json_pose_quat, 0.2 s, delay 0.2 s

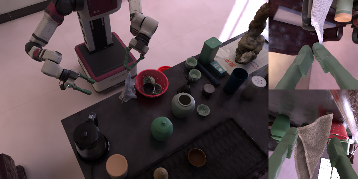R 489 -274 134, 51 65 -56, -78 63 3, 50. L 590 -107 299, 40 -79 -47, 73 58 -36, 2. Camera 1111 -378 1021, -47 28 -84, 50 86 0
{"right": {"position": [0.489, -0.274, 0.134], "rotation": [0.419, -0.374, 0.800, 0.212], "gripper": 0.050}, "left": {"position": [0.590, -0.107, 0.299], "rotation": [0.377, 0.286, 0.807, -0.354], "gripper": 0.002}}

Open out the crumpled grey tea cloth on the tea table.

{"right": {"position": [0.493, -0.274, 0.133], "rotation": [0.423, -0.398, 0.781, 0.230]}, "left": {"position": [0.593, -0.109, 0.299], "rotation": [0.395, 0.415, 0.748, -0.334], "gripper": 0.000}}
